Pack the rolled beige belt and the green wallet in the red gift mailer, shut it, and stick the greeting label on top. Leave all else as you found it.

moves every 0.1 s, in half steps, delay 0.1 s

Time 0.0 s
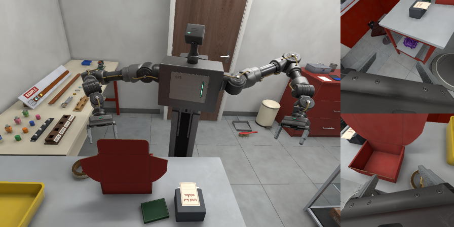C533 R430657429530564429412489453110e383620533 L659640429453563438452541578110e688570532

hold
R500496500 L500496500
R500488500e500488500 L500488500e500488500
R500476500e500476500 L500476500e500476500
R500464500e500464500 L500464500e500464500
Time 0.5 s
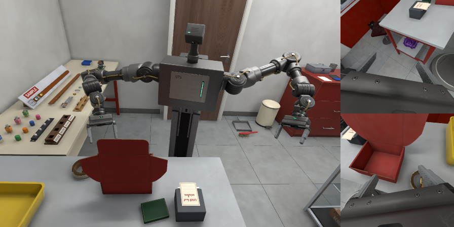C533 R430654429530564429412489453110e382617533 L659638429453563438452541578110e688568532

R500454500e498456500 L500456500e500458502
R500446500e498448500 L500448500e497452504
R500452500e498452500 L500452502e498454502
R500458500e500458500 L500456500e500458502
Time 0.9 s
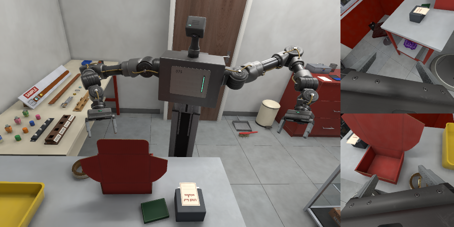C533 R430644429529564429412489453110e382607532 L659628429453563438453541578110e688559532

R500458500e500460500 L500458500e500458500
R500460500e500460500 L500460500e500460500
R500462500e500462500 L500462500e500460500
R500464500e500462500 L500462500e500462500
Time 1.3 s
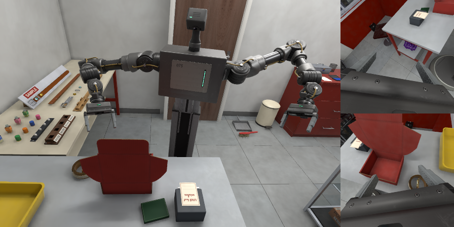C533 R430636429529564429412489453110e382599532 L659619429453563438452541578110e688551532

R500462500e500462500 L500462500e502462500
R500460500e500460500 L500460500e502460500
R500456500e500458500 L500456500e500456500
R500458500e500458500 L500458500e500458500
